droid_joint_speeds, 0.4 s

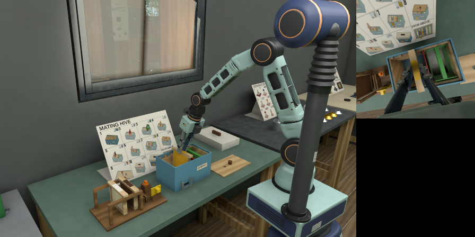R joints -24 20 -6 116 6 25 6, 517 172 168, 31 12 -94, 14 -99 -8, 21. Torso joints 404. Base. Camera -487 840 760, 79 -51 -34, -53 -85 1

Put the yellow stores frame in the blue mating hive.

[0.03, 0.01, 0.02, 0.01, 0.03, -0.03, -0.03, 0.92, 0.000, 0.000, 0.000, 0.000]
